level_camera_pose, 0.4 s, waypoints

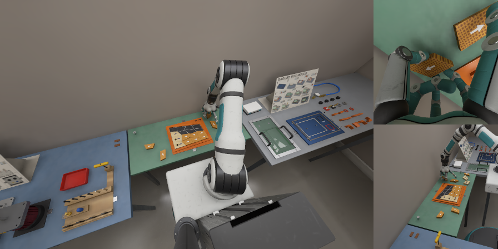R 182 835 662, 0 100 0, -97 0 -23, 41, tips 0 -35 146, 110 -36 130, 15 21 146, -14 21 147, 20 7 93. Base. Camera 867, 0 83 56, 100 0 0
R546709416500600500403500477041t500500500i500500500m500500500r500500500l500500500 B500500500

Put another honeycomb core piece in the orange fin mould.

R533700406500600500401500511026t500510497i501500499m500494498r500493498
